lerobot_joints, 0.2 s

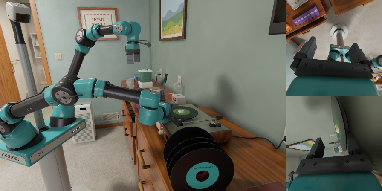R joints -13 66 44 68 42 -8, 873 101 122, 45 87 -20, -9 -18 -98, 63. L joints -17 20 77 -19 89 19, 590 258 370, 0 0 -100, 0 -100 0, 94. Camera 1009 -700 461, -34 89 -30, 94 34 -3
{"right_j1.pos": -13.5, "right_j2.pos": 66.3, "right_j3.pos": 43.5, "right_j4.pos": 67.8, "right_j5.pos": 42.4, "right_j6.pos": -8.5, "right_grip.pos": 67, "left_j1.pos": -17.5, "left_j2.pos": 20.3, "left_j3.pos": 76.6, "left_j4.pos": -19.1, "left_j5.pos": 89.3, "left_j6.pos": 18.8, "left_grip.pos": 100}

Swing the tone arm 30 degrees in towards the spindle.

{"right_j1.pos": -13.4, "right_j2.pos": 66.3, "right_j3.pos": 43.6, "right_j4.pos": 67.8, "right_j5.pos": 42.4, "right_j6.pos": -8.5, "right_grip.pos": 71, "left_j1.pos": -17.5, "left_j2.pos": 20.3, "left_j3.pos": 76.6, "left_j4.pos": -19.1, "left_j5.pos": 89.3, "left_j6.pos": 18.8, "left_grip.pos": 100}
